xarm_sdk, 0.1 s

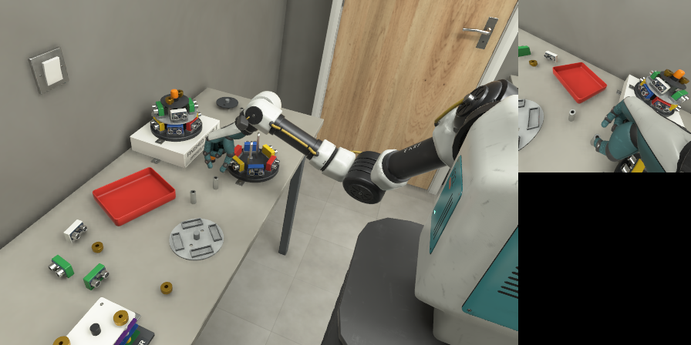R 569 -325 83, 0 28 -96, 100 1 0, 12, tips 15 28 124, 15 66 125, 6 44 74, -10 40 66, -21 40 59. Base. Camera 187 418 737, 25 -74 -63, -92 -38 7
arm.set_servo_cartesian([568.9, -325.4, 83.3, 180.0, -16.0, 90.8])
arm.set_gripper_position(103)
arm.move_thumb(15.4, 28.3, 124.5)
arm.move_index(15.0, 66.2, 125.4)
arm.move_middle(6.2, 43.6, 74.0)
arm.move_ring(-9.8, 40.0, 65.9)
arm.move_little(-21.1, 39.5, 59.2)
base.move(0.0, 0.0, 0.0)

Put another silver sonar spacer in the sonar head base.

arm.set_servo_cartesian([569.1, -322.8, 72.6, 180.1, -15.8, 90.2])
arm.set_gripper_position(106)
arm.move_thumb(15.5, 28.2, 124.5)
arm.move_index(14.8, 66.0, 125.4)
arm.move_middle(6.1, 43.9, 73.8)
arm.move_ring(-9.9, 39.9, 65.9)
arm.move_little(-20.8, 39.5, 59.2)
base.move(-0.1, 0.2, 0.0)
